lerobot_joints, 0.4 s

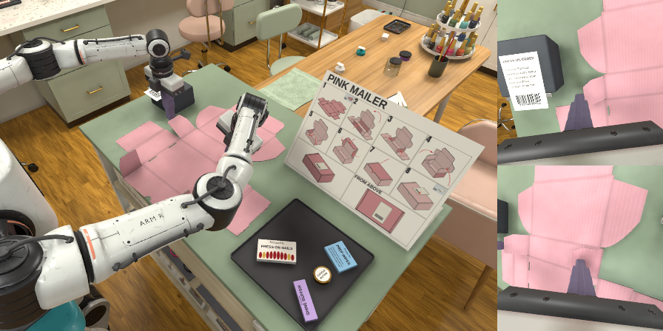R joints 75 15 -76 48 91 -77 29, 610 -67 23, 0 37 -93, 0 -93 -37, 0. L joints 83 20 -85 52 81 -90 32, 610 197 51, 0 5 -100, 0 -100 -5, 0. Torso joints 389. Base. Camera 107 -594 776, 51 45 -74, 66 -75 0
{"right_j1.pos": 75.0, "right_j2.pos": 15.2, "right_j3.pos": -75.7, "right_j4.pos": 48.5, "right_j5.pos": 91.1, "right_j6.pos": -76.6, "right_j7.pos": 29.3, "right_grip.pos": 0, "left_j1.pos": 83.2, "left_j2.pos": 19.6, "left_j3.pos": -84.8, "left_j4.pos": 52.0, "left_j5.pos": 80.7, "left_j6.pos": -90.0, "left_j7.pos": 32.5, "left_grip.pos": 0, "t1.pos": 388.8, "forward.pos": 0.0, "left.pos": 0.0, "turn_left.pos": 0.0}

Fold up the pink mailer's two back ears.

{"right_j1.pos": 74.9, "right_j2.pos": 14.5, "right_j3.pos": -75.7, "right_j4.pos": 47.4, "right_j5.pos": 91.3, "right_j6.pos": -76.7, "right_j7.pos": 28.7, "right_grip.pos": 0, "left_j1.pos": 82.6, "left_j2.pos": 17.6, "left_j3.pos": -81.1, "left_j4.pos": 50.8, "left_j5.pos": 89.0, "left_j6.pos": -85.7, "left_j7.pos": 32.0, "left_grip.pos": 0, "t1.pos": 387.0, "forward.pos": -0.1, "left.pos": 0.0, "turn_left.pos": 0.0}
